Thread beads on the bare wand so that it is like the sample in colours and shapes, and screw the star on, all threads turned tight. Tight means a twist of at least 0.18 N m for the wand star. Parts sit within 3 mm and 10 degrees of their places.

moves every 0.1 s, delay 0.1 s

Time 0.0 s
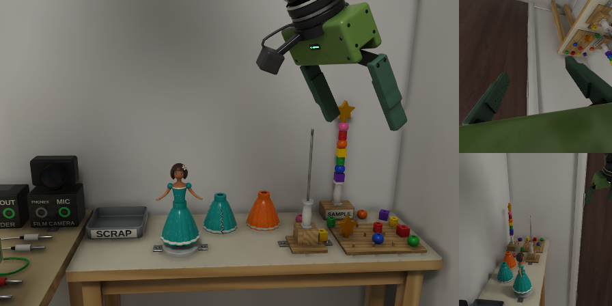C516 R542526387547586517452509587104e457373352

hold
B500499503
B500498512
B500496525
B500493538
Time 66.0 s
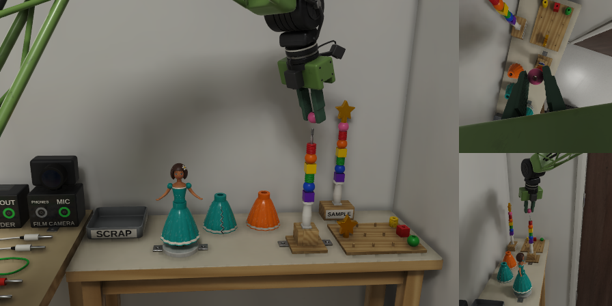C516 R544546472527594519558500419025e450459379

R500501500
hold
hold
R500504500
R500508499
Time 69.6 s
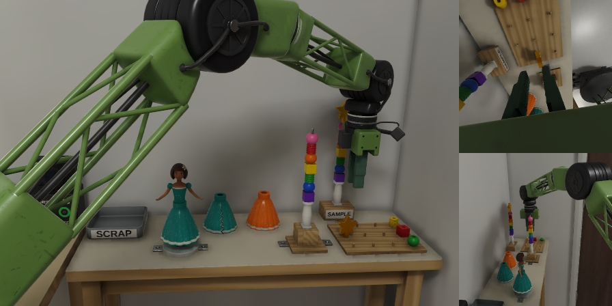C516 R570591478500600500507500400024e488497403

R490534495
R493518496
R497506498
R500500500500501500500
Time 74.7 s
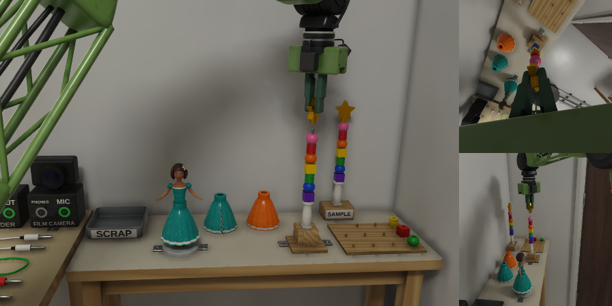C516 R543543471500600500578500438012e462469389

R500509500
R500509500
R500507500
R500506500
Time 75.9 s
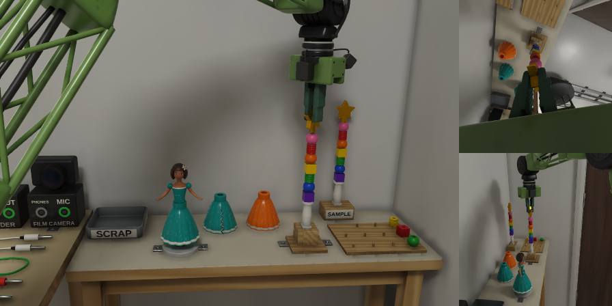C516 R543548471500600500548500412012e462470389

R500501500500541500500
R500501500500541500500
R500501500500541500500
R501501500500541500500
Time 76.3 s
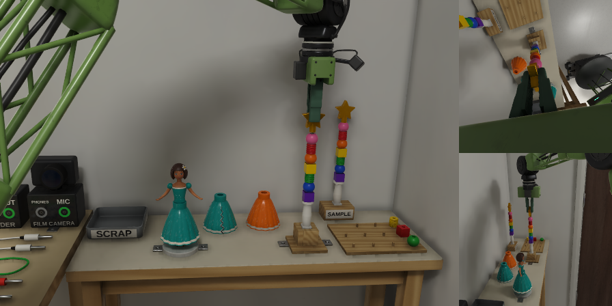C516 R543548471500600500489500401012e463470389

R500501500500541500500
R500501500500541500500
R500501500500541500500
R500501500500541500500
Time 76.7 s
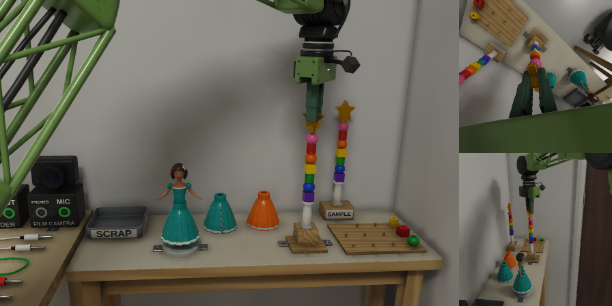C516 R543548471500600500434500425012e463470389

R500501500500541500500
R500501500500541500500
R500501501500541500500
R500501501500541500500
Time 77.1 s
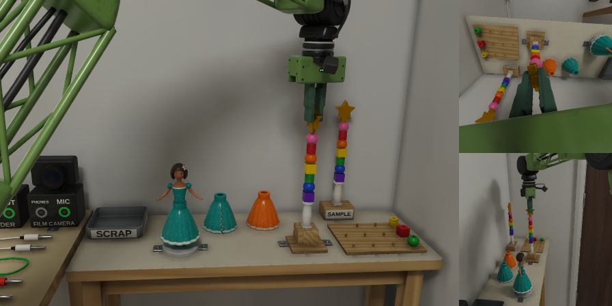C516 R543548471500600500403500477012e463470389

R500501500500541500500
R500501500500541500500
R501501500500541499500
R501501500500538499500
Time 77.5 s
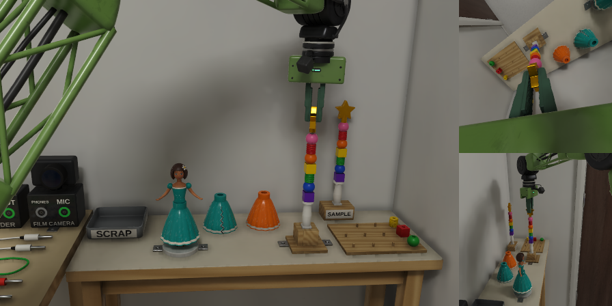C516 R543548471500600500405500530012e463470389

R500501500500524500500
hold
hold
hold
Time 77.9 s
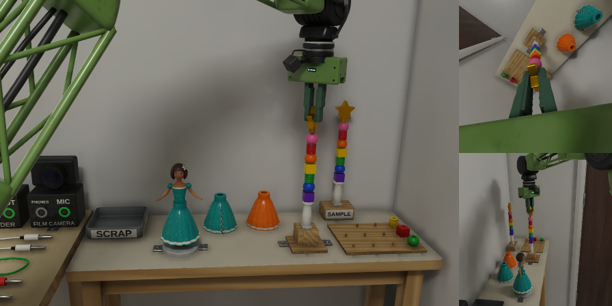C516 R543548471500600500417500556012e463470389

R500501500500498500540
R500501500500495500540
R501501500500485500540
R500500500500475500540
R500500500500466500500
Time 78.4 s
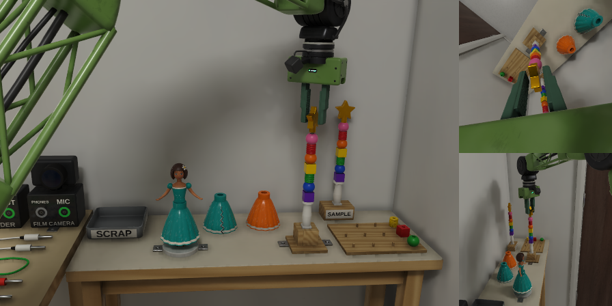C516 R543548471500600500410500543040e463470389

R500500500500460500500
R500500500500458500500
R500500500500459500500
R500500500501459500500
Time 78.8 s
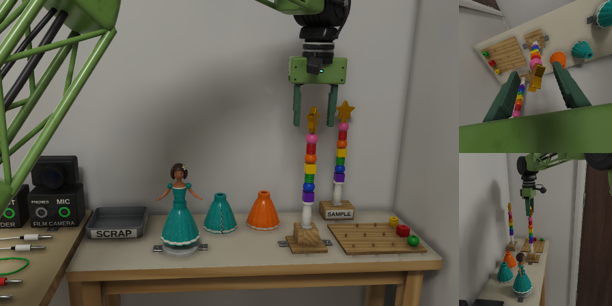C516 R543548471500600499401500486060e463470389

R500500500500458500500
R500500500500458500500
R500501501500459500500
R500500500500459500500
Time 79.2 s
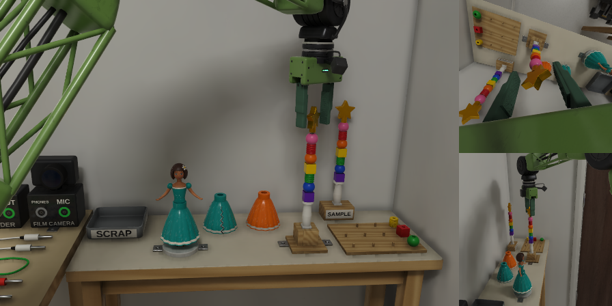C516 R543548471500600500428500431060e463470389

R500500500500458500500
R500500500500458500500
R500501500500458500500
R500500500500458500500
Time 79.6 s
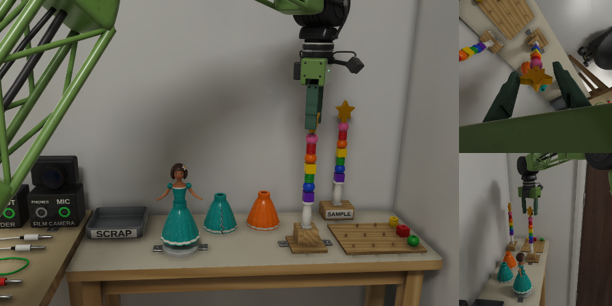C516 R543548471500600500482500402060e463470389

R500500500500459500500
R500500500500459500500
R500500500500458500500
R500501500500458500500
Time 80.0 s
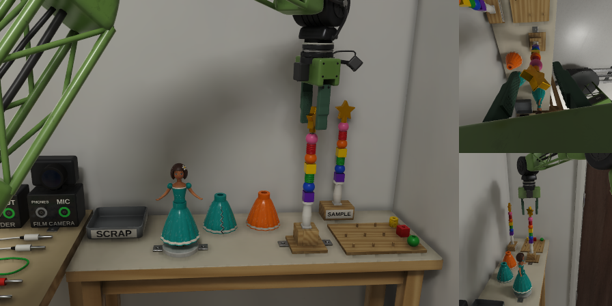C516 R543548471500600500543500410060e463470389

R500500500500459500500
R500500500500459500500
R500500500500458500500
R500501500500458500500
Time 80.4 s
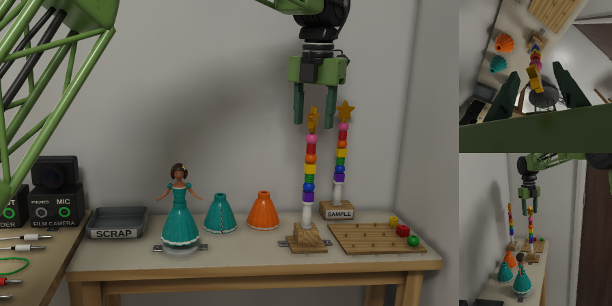C516 R543548471500600500588500452060e463470389

R500500500499458500500
R500500500499459500500
R500500500500459500500
R500500500500458500500
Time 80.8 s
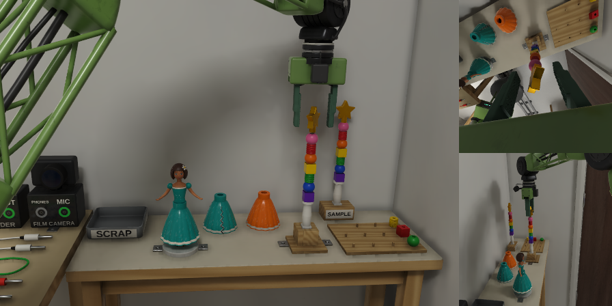C516 R543548471500600500599500512060e463470389

R500500500500458500500
R500501500500459500500
R500500499500459500500
R500500500500458500500
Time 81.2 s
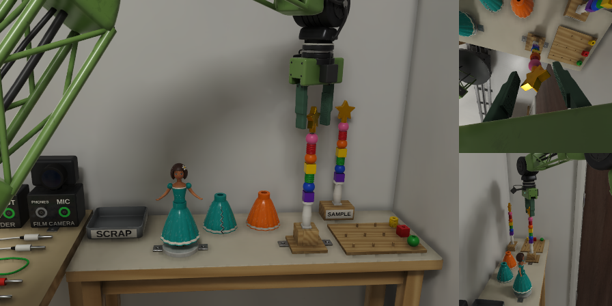C516 R543548471500600500574500568060e463470389

R500500500500458500500
R500501500500458500500
R500500500500458500500
R500500500500459500500
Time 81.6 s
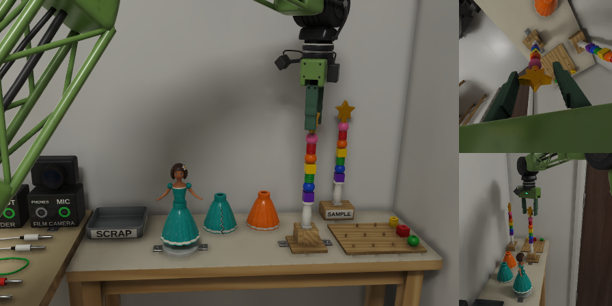C516 R543548471500600500527500596060e463470389

R500500500500459500476
R500500500500458500500
R500500500500458500500
R500500500500469500500
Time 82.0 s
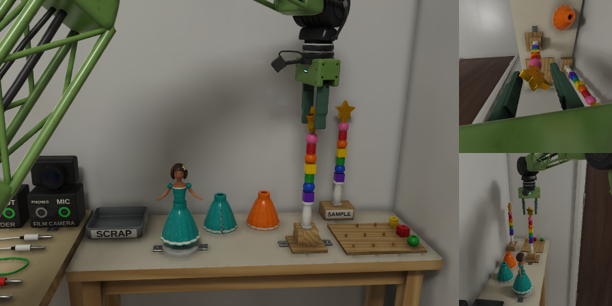C516 R543548471500600500458500591037e463470389

R500500500500486500500
hold
R500501500500500500464
hold
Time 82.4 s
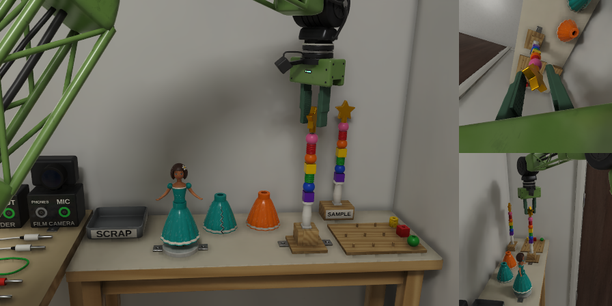C516 R543548471500600500441500581036e463470389

R500500500
hold
hold
hold
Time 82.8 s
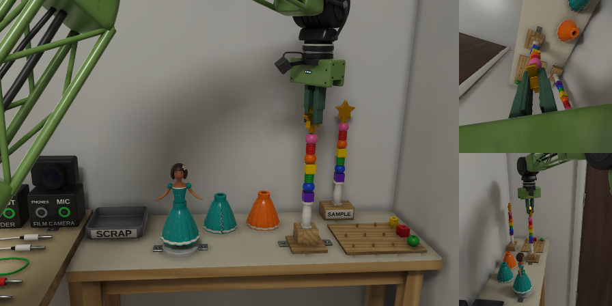C516 R543549471500600500441500581012e463470389

hold
R500499500500511500500
R500500500500527500500
R500500500500538500500
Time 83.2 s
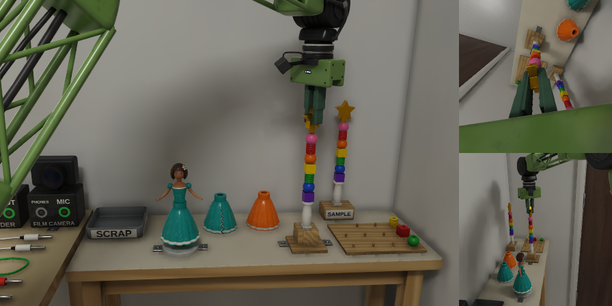C516 R543549471500600500451500587012e463470389

R500500500500541500500
R500500500500540500500
R500500500500540500500
R500500500500541500500
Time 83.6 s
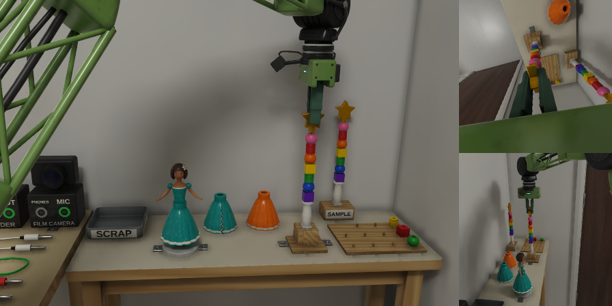C516 R543549471500600500509500600012e463470389

R500500500500541500500
R500500500500541500500
R500500500500541500500
R500500500500540500500
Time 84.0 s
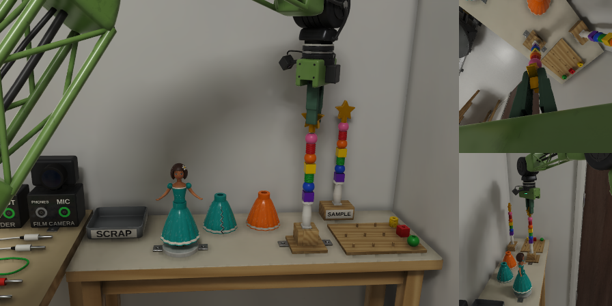C516 R543549471500600500564500576012e463470389

R500500500500540500500
R500500500500541500500
R500500500500541500500
R500500500500541500500
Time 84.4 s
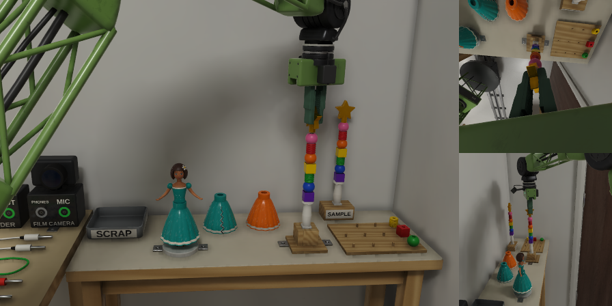C516 R543549471500600500597500526012e463470389

R500500500500541500500
R500500501500540500500
R500500501500540500500
R500500500500541499500
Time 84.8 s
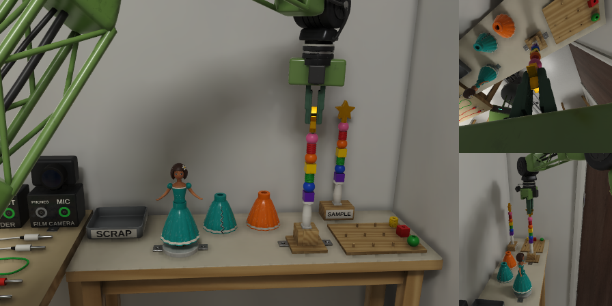C516 R543549471500600500594500466012e463470390

R500500500500541499500
R500500500500541500500
R501500500500541500500
R500500500500540499500
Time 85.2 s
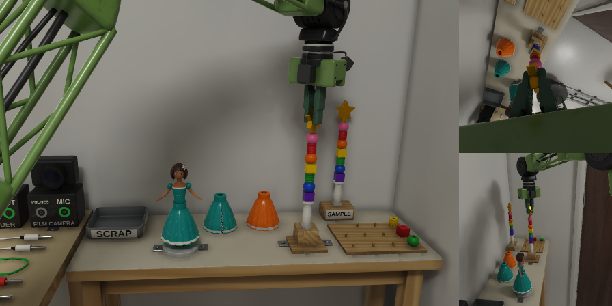C516 R543549471499600500558500418012e463470390

R500500500500540499500
R500500500500541500500
R501500500500541500500
R500500500500541499500
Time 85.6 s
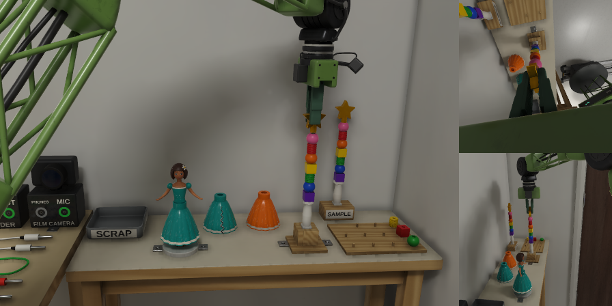C516 R543549471499600500508500400012e463470389

R500500500500541499500
R500500500500540500500
R501500500500540500500
R500500500500541500500
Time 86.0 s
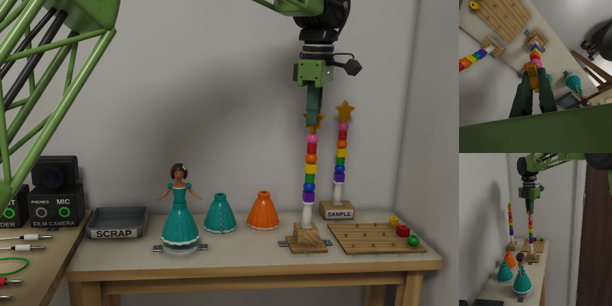C516 R543549471500600500444500417012e463470389

R500500500500541500500
R500500500500541500500
R500500500500541500500
R500500500500540500500
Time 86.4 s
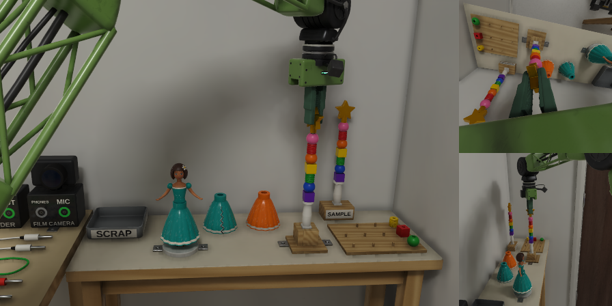C516 R543549471500600500406500465012e463470389

R500500500500540500500
R500500500500541500500
R500500500500541500500
R500500500500540500500
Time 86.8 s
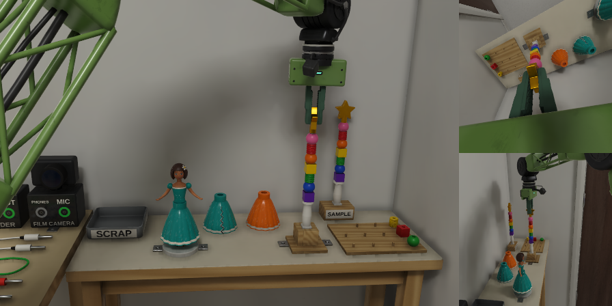C516 R543549471500600500403500525012e463470389

R500500500500530500500
R500500500500514500500
hold
hold
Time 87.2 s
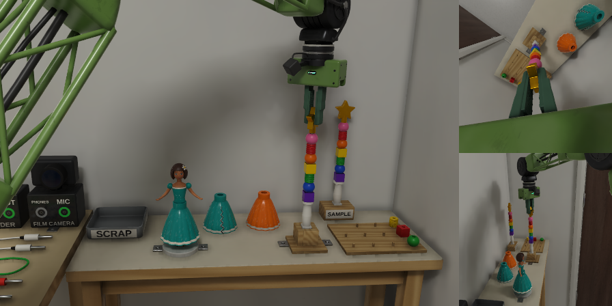C516 R543549471500600500417500556012e463470389

hold
hold
hold
R499500500
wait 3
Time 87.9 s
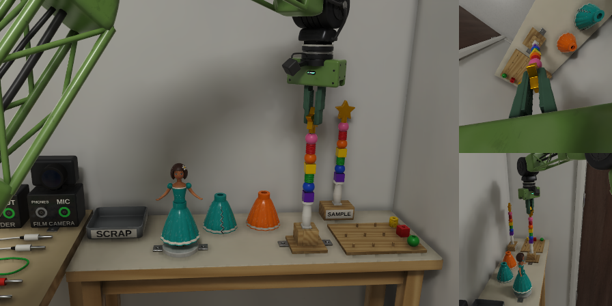C516 R543549471500600500417500556012e463470389

R500500500500499500540
R500500500500495500540
R500500500500485500540
R500500500500475500539
R500500500500467500500
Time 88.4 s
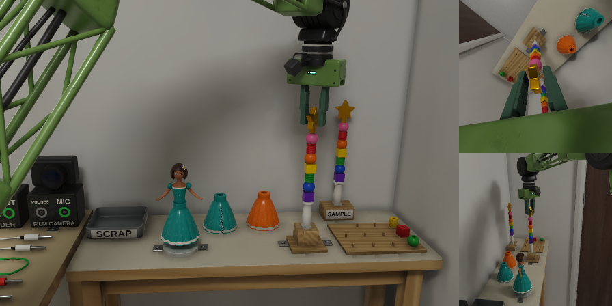C516 R543549471500600500410500543042e462470389

R500500500500461500500
R500500500500459500500
R500500500500458500500
R500500500500458500500
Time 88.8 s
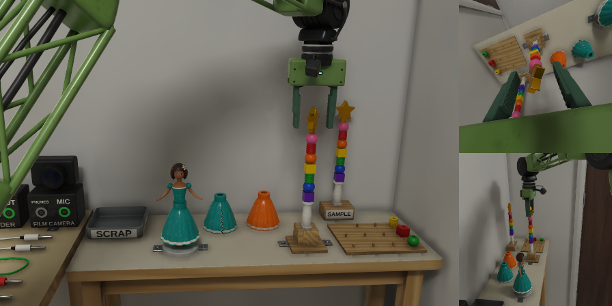C516 R543549471500600500401500487060e462470389

R500500500500459500500
R500500500499459500500
R500500500499458500500
R500500500500458500500
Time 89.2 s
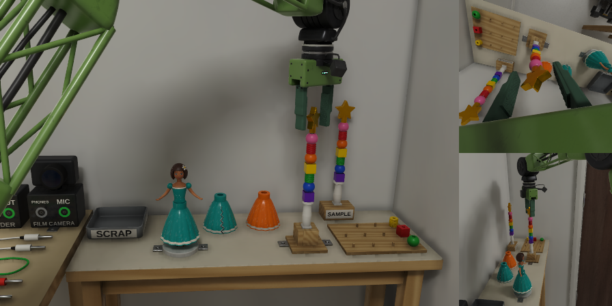C516 R543549471500600500427500431060e463470389

R500499499500458501500
R500500500500459500500
R500501500500459500500
R499499500500458500500
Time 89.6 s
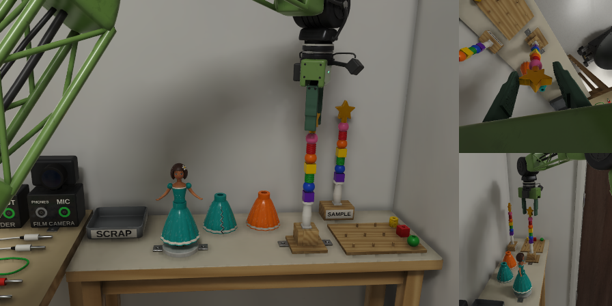C516 R543549471500600500481500402060e462470389

R500500500500458500500
R500500500500458500500
R500500500500459500500
R500500500500459500500
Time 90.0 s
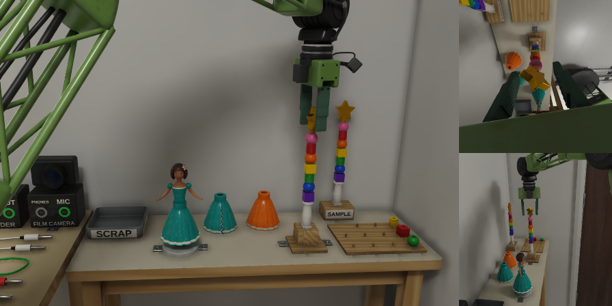C516 R543549471500600500543500410060e462470389

R500500500500458500500
R500500500500458500500
R500500500500459500500
R500500500500459500500
